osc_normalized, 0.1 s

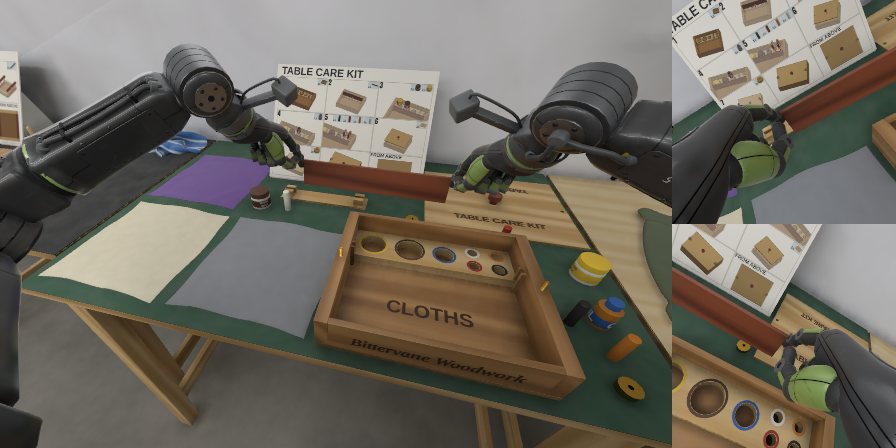R 545 -101 135, 0 17 -99, 100 -2 0, 0, tips 32 78 94, 29 111 121, 5 40 64, -10 38 59, -22 38 54. L 549 223 139, 0 -17 -99, -100 0 0, 0, tips 33 -78 95, 29 -111 121, 6 -40 64, -10 -38 59, -22 -38 54. Base. Camera 106 20 414, 76 18 -63, 22 -97 0

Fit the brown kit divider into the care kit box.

[-0.060, -0.068, 0.004, 0.000, 0.000, 0.000, 1.00, 0.000, 0.000, 0.000, 0.000, 0.000, 0.000, 0.000, 0.000, 0.000, 0.000, 0.000, 0.000, 0.000, 0.000, 0.000, -0.059, -0.069, 0.005, 0.000, 0.000, 0.000, 1.00, 0.000, 0.000, 0.000, 0.000, 0.000, 0.000, 0.000, 0.000, 0.000, 0.000, 0.000, 0.000, 0.000, 0.000, 0.000, 0.000, 0.000, 0.000]
